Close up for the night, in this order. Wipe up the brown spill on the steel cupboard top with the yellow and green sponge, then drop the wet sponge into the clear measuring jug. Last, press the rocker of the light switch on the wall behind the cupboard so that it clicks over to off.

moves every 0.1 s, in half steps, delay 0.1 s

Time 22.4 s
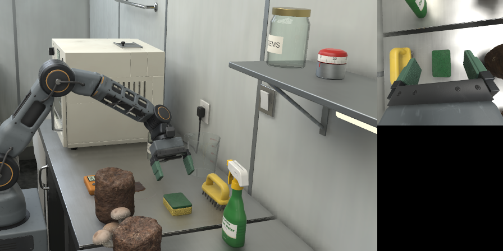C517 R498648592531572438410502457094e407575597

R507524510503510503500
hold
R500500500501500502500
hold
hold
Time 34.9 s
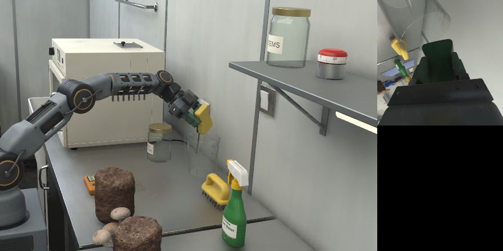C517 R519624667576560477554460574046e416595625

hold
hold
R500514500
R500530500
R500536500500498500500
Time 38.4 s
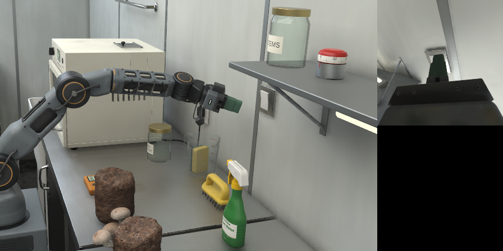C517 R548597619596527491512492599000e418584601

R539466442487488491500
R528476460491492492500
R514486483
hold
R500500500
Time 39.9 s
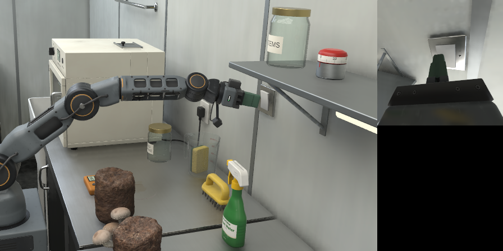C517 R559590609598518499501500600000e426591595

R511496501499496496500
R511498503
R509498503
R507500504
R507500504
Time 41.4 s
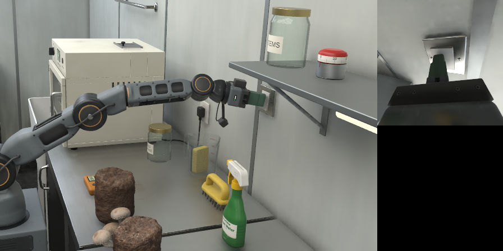C517 R563589610599516501499500600000e432599596

hold
R488500495500500500540
R470500490500500500540
R445500485500500500540
R431500485500500500540
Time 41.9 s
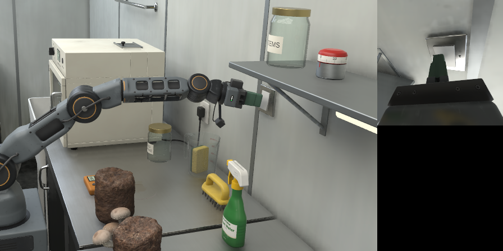C517 R559589609599516501499500600000e428593595

R423502488500500500540
R422502490500500500540
R429502492501500502540
R444502494501500502540
R465502494500500500540
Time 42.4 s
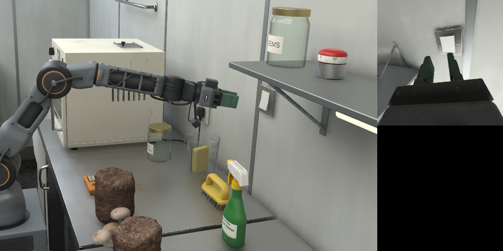C517 R540589606599516501499500600036e408574591

R484502496500500500540
R496502499500500500540
R500500500500500500535
hold
hold
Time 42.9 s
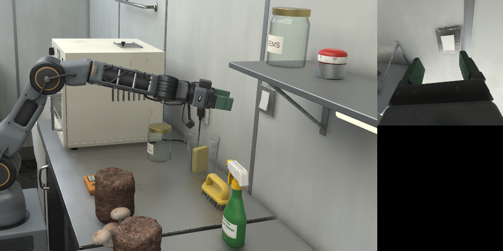C517 R536589605599516501498501600081e404572590

R502500499
hold
hold
hold
hold
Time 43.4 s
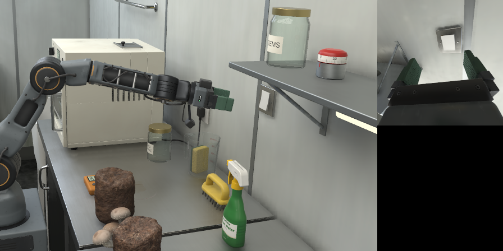C517 R537589605599516501498500600094e404572590

hold
hold
hold
hold
hold
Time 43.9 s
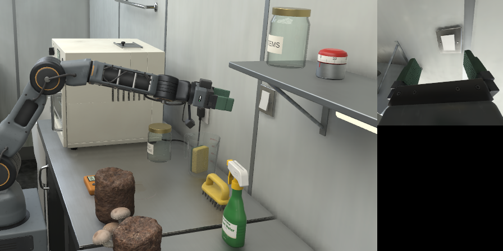C517 R537589605599516501498500600094e404572590

hold
hold
hold
hold
hold
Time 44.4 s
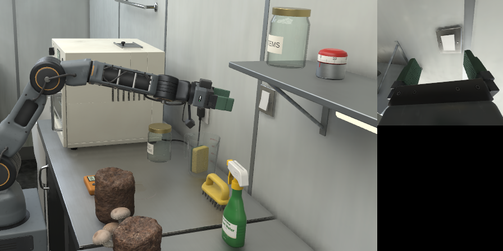C517 R537589605599516501498500600094e404572590

done
